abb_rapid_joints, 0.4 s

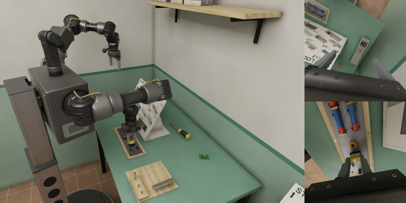R joints 93 11 -119 122 -68 -7 -58, 366 -132 44, -7 -9 -99, 97 -24 -5, 29. L joints 138 31 -134 93 -74 39 141, 538 335 365, 0 0 -100, 0 100 0, 110. Torso joints 744. Base. Camera -161 -1008 874, 54 69 -48, 79 -62 1
T_ROB_R: MoveAbsJ [92.7,11.1,-118.8,121.6,-67.8,-6.6,-58.4], vmax, fine, tool0;
T_ROB_R: g_MoveTo 28.7;
T_ROB_L: MoveAbsJ [138.0,31.4,-133.6,92.6,-74.3,38.7,141.0], vmax, fine, tool0;
T_ROB_L: g_MoveTo 110.0;
Set_torso [743.6];
Set_base [0.0,0.0,0.0];

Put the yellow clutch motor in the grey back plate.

T_ROB_R: MoveAbsJ [91.7,8.4,-119.7,117.1,-69.2,-2.6,-59.8], vmax, fine, tool0;
T_ROB_R: g_MoveTo 0.5;
